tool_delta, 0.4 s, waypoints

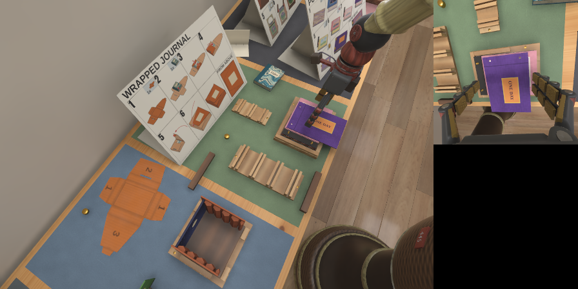R 299 663 449, -14 99 -10, 54 16 82, 116. Base. Camera 747, -2 89 45, 100 3 0

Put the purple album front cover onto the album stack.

R515493511482492492516 B500500500
